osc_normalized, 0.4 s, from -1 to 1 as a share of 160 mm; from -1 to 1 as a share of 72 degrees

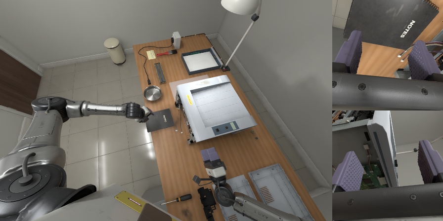R 330 -146 252, 78 63 1, -1 0 100, 81. L 408 249 126, 29 -18 -94, 81 -49 34, 69. Base. Head 24 66. Camera 214 24 827, 37 17 -91, 41 -91 0

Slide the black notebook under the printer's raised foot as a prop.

[0.191, 0.160, -0.051, 0.001, -0.002, 0.000, -0.15, 0.111, -0.136, -0.258, -0.002, -0.004, -0.001, 0.67, 0.000, 0.000, 0.000, 0.000, 0.000]
